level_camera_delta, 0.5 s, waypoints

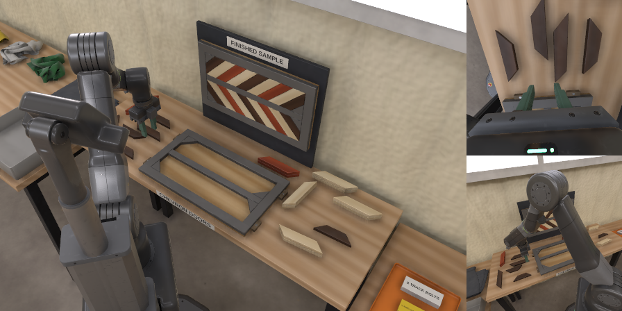R -321 1045 1194, 1 100 0, 59 0 81, 39. Base. Camera 1124, -1 70 71, 100 1 0

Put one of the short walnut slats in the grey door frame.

R402512571500500500500 B500500500
